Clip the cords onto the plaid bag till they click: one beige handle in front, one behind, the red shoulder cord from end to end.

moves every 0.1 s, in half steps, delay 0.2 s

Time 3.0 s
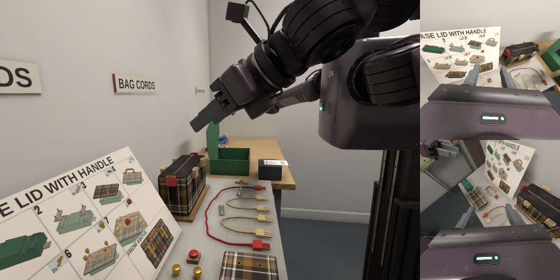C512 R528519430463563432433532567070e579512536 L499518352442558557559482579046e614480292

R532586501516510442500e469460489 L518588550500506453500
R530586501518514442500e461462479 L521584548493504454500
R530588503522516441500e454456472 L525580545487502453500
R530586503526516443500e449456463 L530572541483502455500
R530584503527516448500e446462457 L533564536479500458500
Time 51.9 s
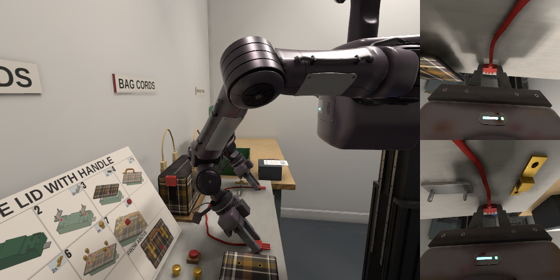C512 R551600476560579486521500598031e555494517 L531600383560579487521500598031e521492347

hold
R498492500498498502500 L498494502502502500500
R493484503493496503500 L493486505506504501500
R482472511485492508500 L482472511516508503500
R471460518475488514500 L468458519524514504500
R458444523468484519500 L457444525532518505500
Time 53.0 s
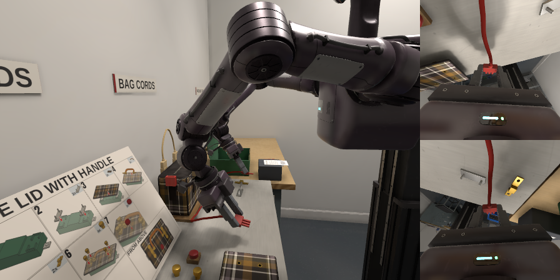C512 R535581483546583469496537593031e565479526 L516581392553585505543468584031e524479340

R444420519468474535500e519472507 L450418532538528518500
R443418515468474535500e516468503 L450418532538528518500
R443416513470476538500 L450418530537528520500
R443414511471476540500 L450416532537528522500
R444414507473476542500e508484499 L452414533536528526500
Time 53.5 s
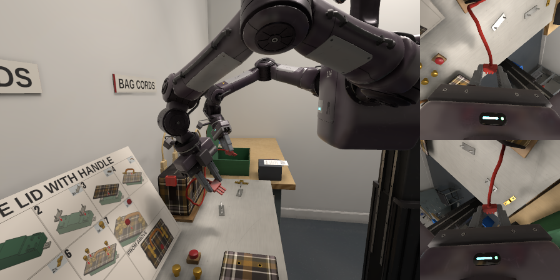C512 R518559488529582450459557571031e572471530 L501559401543587525569451553031e528469337

R440414504474476544500e503488496 L452416533536526528500
R437416502476476545500e495488491 L448420534534526528500
R433426499478478545500 L444430535532526530500
R428454496482480548500 L437456538529526531500
R428484492484480548500 L435486538529526531500
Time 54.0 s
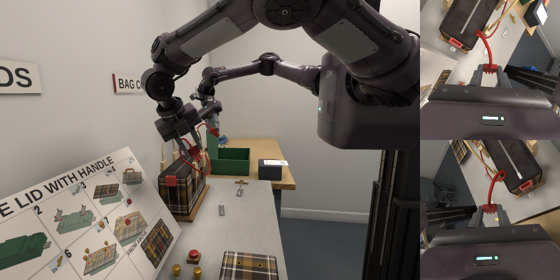C512 R501536490509576435423547544031e574467529 L486536411530585544590460516031e531462336

R440526492484482546500 L446526532527524533500
R455558491486484546500 L460556524527522533500
R473568493489488541500 L476566512521518530500
R488564496493492533500 L489562504516512523500
R501554496494496521500 L498552502512508514500
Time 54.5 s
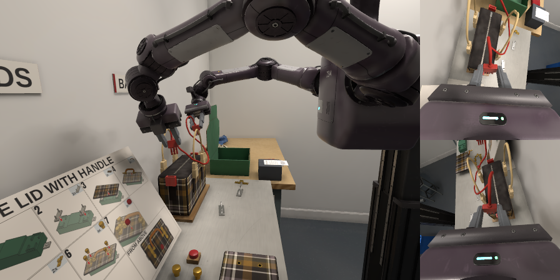C512 R484540489491566425404513523031e573478533 L471541419518578560598488486031e528471336

R505542497498498510500 L500540498505504509500
R502528498 L502526498
R502516500 L502518498500500500500
R502506498
L504500499
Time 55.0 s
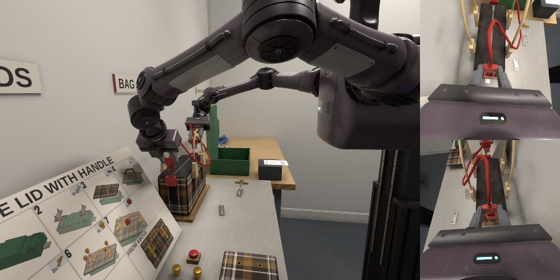C512 R483552488485562423402500520031e574485535 L469552420513576564598500480031e527476334

hold
hold
hold
hold
hold
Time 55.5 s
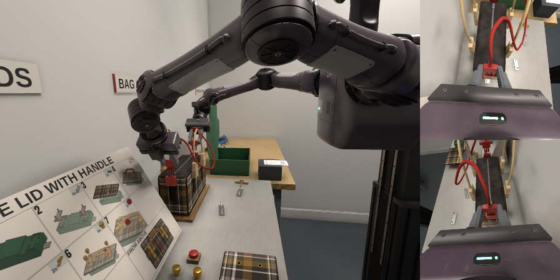C512 R483553488485562423402500520031e574485535 L469553420513576564598500480031e527476334

hold
hold
hold
hold
hold
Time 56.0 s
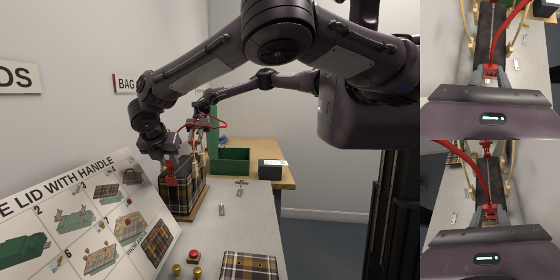C512 R483553488485562423402500520031e574485535 L469553420513576564598499480031e527476334

hold
hold
hold
hold
L502502498502500500508
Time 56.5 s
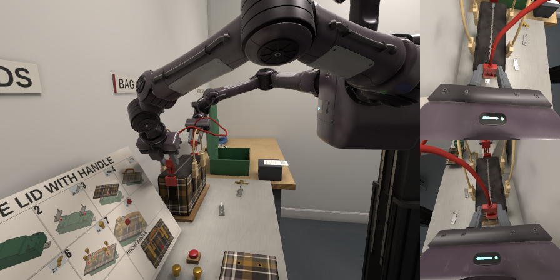C512 R483553488485562423402500520031e574485535 L469553420513576564598499480031e527476334

L503508496504500501500
L503512496
L503514496
L501510494489500502500
L501506492479500505500
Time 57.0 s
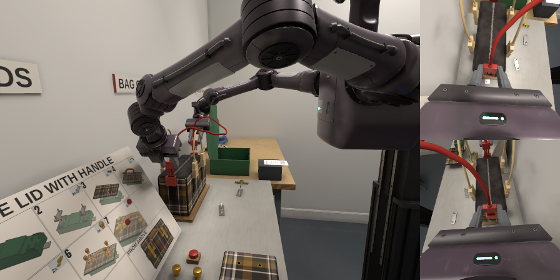C512 R483553488485562423402500520031e574485535 L469555420513575565598500480032e527478334

L502504490471498505500
L500504488468498507500
L500502488473500506508
L500500490479500503500e492490535
L501500492488500502500
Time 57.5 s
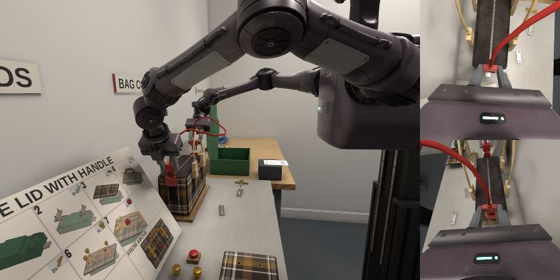C512 R483553489485562423402500520031e574485535 L469557418509587548598500481032e526471342

hold
hold
hold
R502498498
hold
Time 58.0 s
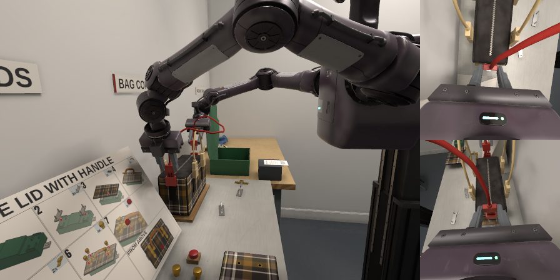C512 R483553488485562423402500520031e574485535 L469557417508591541598500481032e525470344

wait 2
R503504496498500502500 L502502498500500500490
R503510496498498502500 L502504498
R503512496 L502508498
R501512496 L502512498
R500512498 L502514498
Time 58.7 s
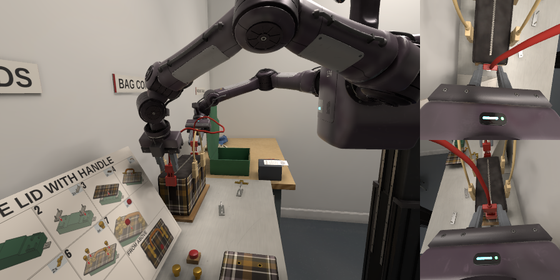C512 R483554488485561422402500519031e573486534 L469557417508591541598500481032e525470344

R502512498 L502512498
R502512498 L502512498
R502512498 L504514499
R502516498 L504518499
R502520498 L502520498
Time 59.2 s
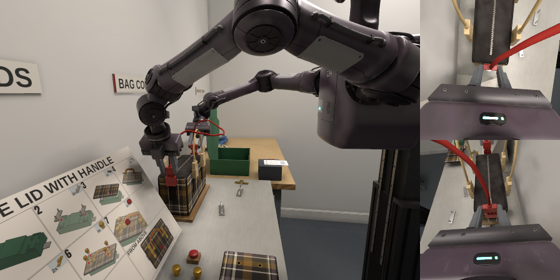C512 R483557488485561422402499519031e572487534 L469559417508591542598500481031e525471344

R502520498 L502522498
R503518496 L504526499
R503524496 L504524499
R502528498 L504524499
R502532498 L504526501
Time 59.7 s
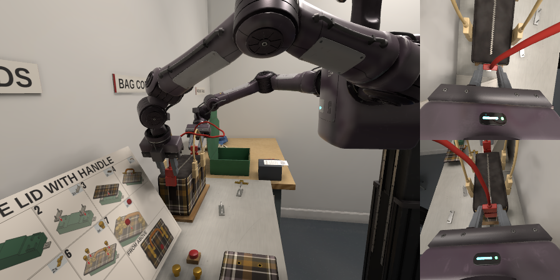C512 R483559488484560422402499519031e572489534 L469560417508590542598501481031e524472345

R502534498 L504530501
R502534498
hold
hold
hold
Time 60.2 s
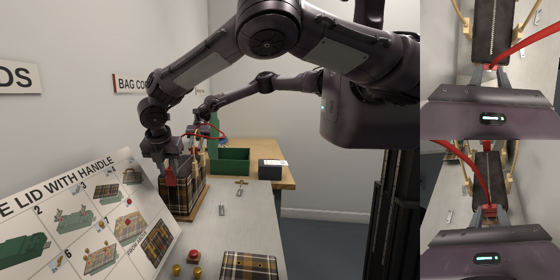C512 R483560488484560422402498519031e570490533 L469560417507590543598501481031e524473345

hold
hold
hold
hold
R503512496502500500500 L502514498500500500500
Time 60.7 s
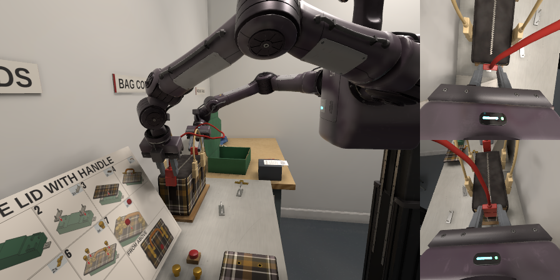C512 R483560488484559421402499519031e571490533 L469560417508590543598501481031e524473345

R503502496502500502515 L503502496500500500515
R503498496 L503500496
hold
hold
hold
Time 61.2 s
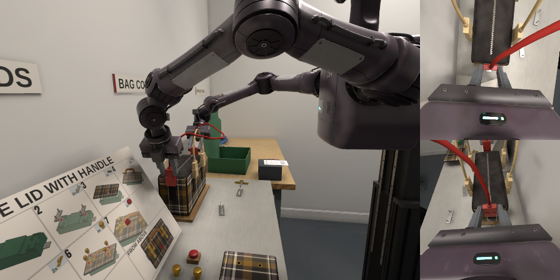C512 R483561488484560421402499519046e572489534 L469560417508590543598501481035e525472343

hold
L504496499
R505494505 L503492496
R506490513 L501484492502500500500
R508480524 L500472486
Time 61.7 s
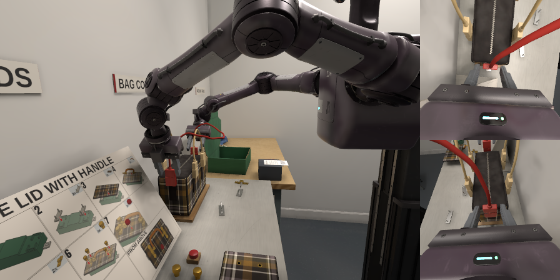C512 R483560489484560421402498519046e573489535 L469560417508590543598501481046e525472343

R512470528 L503460480
R520458526 L510452477
R530448517 L520446479
R542438505 L532438477
R550430492 L546434477
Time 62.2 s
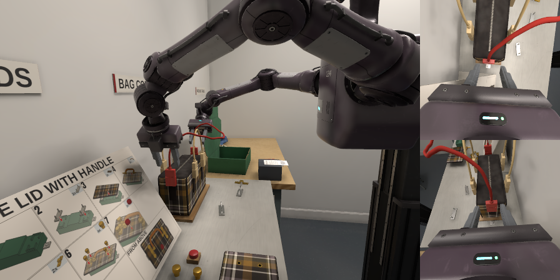C512 R487551495484560421402498519046e578484538 L470549412508590543598501481046e529466338

R557428485 L556434477
R562432482 L562440478
R561444484 L562452482
R553458484 L555464485
R536476490 L538480488
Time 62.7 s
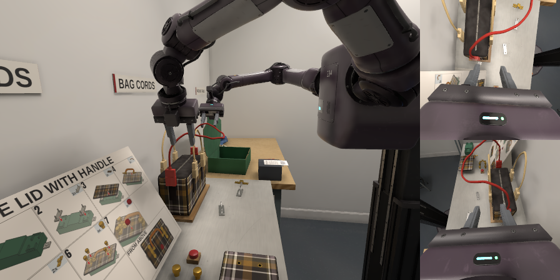C512 R502533492483560422402498519046e595478544 L485532406507590543598501481046e539459325

R521490493 L521492493
R511496496 L509498497
L504500499
hold
hold
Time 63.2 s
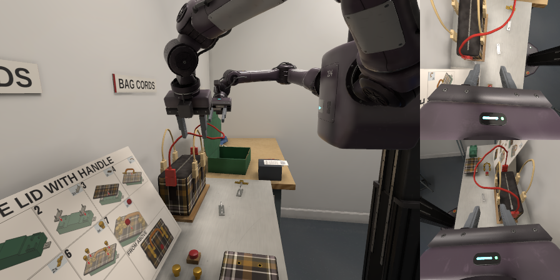C512 R508529491484560421402498519046e600479545 L491529405508590543598501481046e542459321

hold
hold
hold
L503500496
R502500498 L503500496
hold
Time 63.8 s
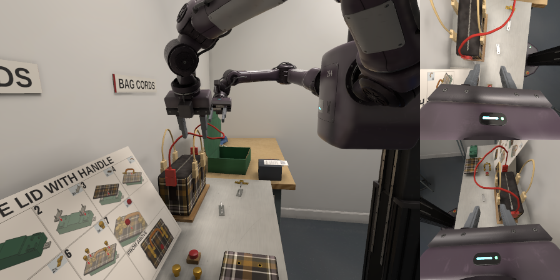C512 R508529491484560421402498519046e600479545 L491529405508590543598501481046e542459321

hold
hold
hold
hold
hold
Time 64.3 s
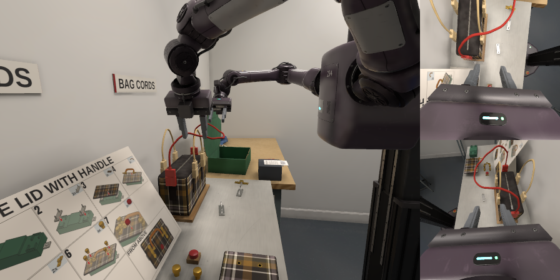C512 R508529491484560421402498519046e600479545 L491529405508590543598501481046e542459321

hold
hold
hold
hold
hold
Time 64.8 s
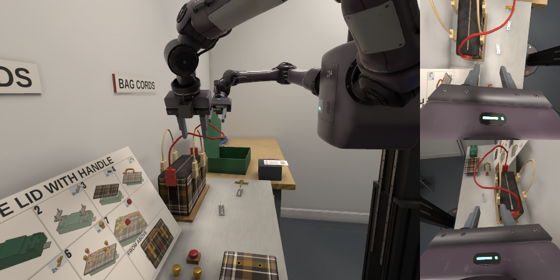C512 R508529491484560421402498519046e600479545 L491529405508590543598501481046e542459321

done
